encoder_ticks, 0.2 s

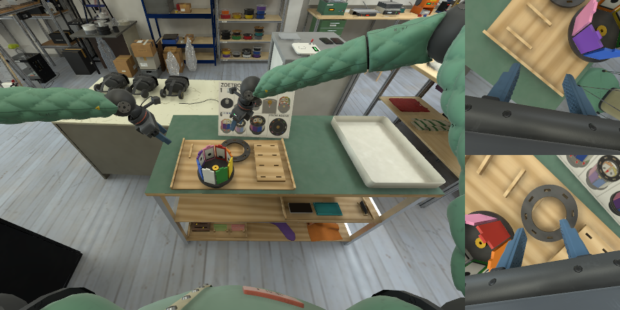R joints 105 28 -123 102 -88 44 18, 803 -10 210, 18 25 -95, 81 -59 0, 50. L joints 105 64 -122 118 -87 44 -13, 704 288 228, 21 -40 -89, -88 -47 0, 64. Torso joints 886. Base. Head 0 48. Camera 145 5 742, 66 0 -75, 1 -100 0
3241,2362,648,3206,1047,2552,2254,50,3246,2781,661,3390,1058,2551,1899,64,886,0,0,2048,2052,2593

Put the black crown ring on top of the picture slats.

3185,2387,686,3148,1090,2514,2064,50,3246,2780,661,3388,1059,2551,1898,64,886,0,0,2048,2052,2593
